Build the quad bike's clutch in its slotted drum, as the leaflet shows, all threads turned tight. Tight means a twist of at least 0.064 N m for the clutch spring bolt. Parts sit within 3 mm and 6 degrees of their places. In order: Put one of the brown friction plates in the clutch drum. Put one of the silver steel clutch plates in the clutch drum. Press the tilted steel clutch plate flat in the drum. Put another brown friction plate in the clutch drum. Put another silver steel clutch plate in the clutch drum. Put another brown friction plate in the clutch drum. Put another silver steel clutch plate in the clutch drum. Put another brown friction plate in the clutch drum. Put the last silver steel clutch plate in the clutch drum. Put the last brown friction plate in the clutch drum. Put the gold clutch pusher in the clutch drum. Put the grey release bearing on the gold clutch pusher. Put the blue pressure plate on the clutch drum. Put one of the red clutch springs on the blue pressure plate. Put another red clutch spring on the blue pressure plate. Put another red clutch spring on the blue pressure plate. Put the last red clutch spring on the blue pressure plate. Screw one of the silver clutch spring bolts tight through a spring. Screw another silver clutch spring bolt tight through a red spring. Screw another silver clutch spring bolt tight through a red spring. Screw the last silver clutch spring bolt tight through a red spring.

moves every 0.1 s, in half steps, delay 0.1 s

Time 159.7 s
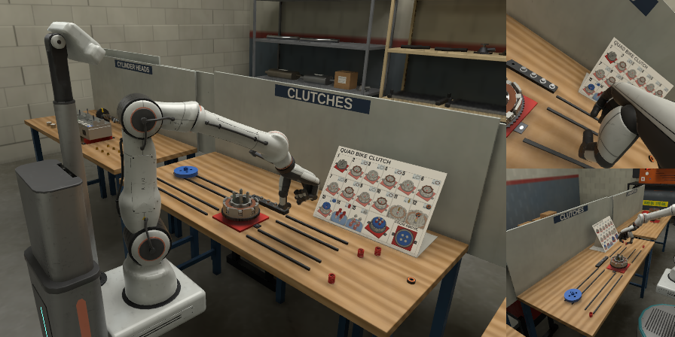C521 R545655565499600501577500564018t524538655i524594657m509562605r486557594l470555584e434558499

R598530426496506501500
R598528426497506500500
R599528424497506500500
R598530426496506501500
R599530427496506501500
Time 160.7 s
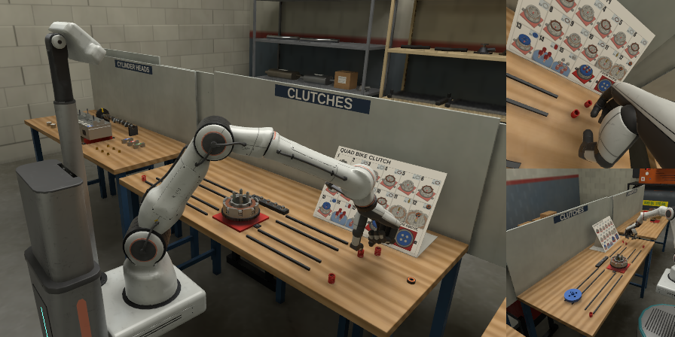C521 R599671525492600496583509555018t524538655i524594657m509562605r486557594l470555584e481574500

R598528429496506501500
R588526436497506500500
R580522441497506500500
R565518452
R553514462497502497500
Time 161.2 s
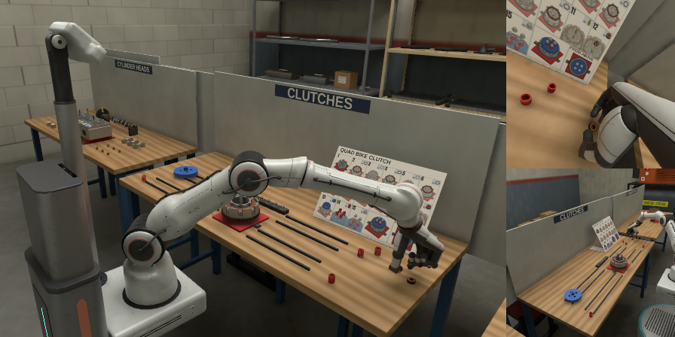C521 R624678506488599494585513551018t524538655i524594657m509562605r486557594l470555584e503597494

R531508478499502499500
R511502492499502499500
hold
R499496501
hold
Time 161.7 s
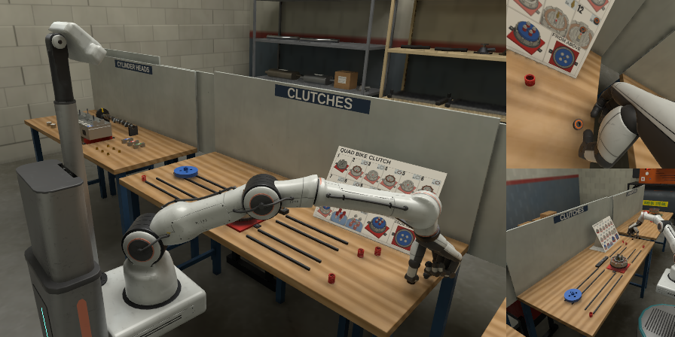C521 R632681500488599494586513550018t524538655i524594657m509562605r486557594l470555584e510609491

hold
hold
hold
R494496503
hold
hold
